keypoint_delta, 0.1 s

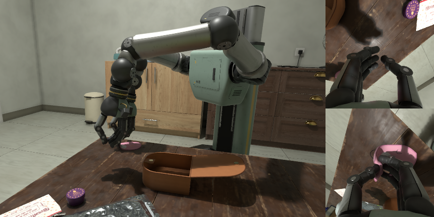R -172 315 840, -22 97 -11, 86 24 44, 3, tips 0 -8 143, 23 7 144, 0 13 146, -23 7 145. L -172 264 645, -21 97 -8, -87 -22 -45, 3, tips 0 11 145, 23 -9 147, 0 -9 147, -23 -9 147. Camera 379, 1 23 97, 100 -3 0

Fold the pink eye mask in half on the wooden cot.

R545507524471485485461488480t500507497i500498500m500494498r500498500 L500500500t500500500i500500500m500500500r500500500
